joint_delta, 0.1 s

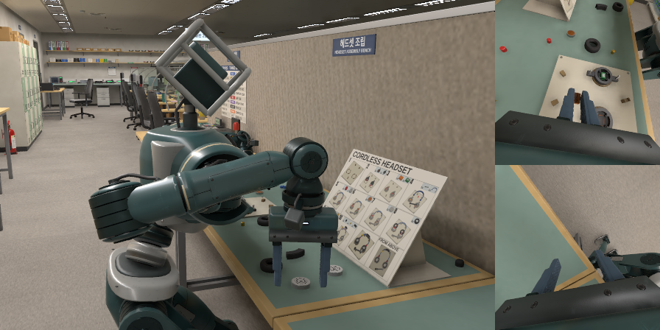R joints 84 138 -64 129 -73 104 -76, 117 -500 170, 0 0 -100, -94 35 1, 66. L joints 74 92 -81 83 -44 91 -100, 356 456 87, 1 -71 -71, -100 -2 0, 13. Torso joints 274. Base. Camera -191 -1155 517, 30 93 -21, 95 -31 0

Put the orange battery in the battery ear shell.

R499499504499502502501500 L531593435548508509444495 T498 B500500500
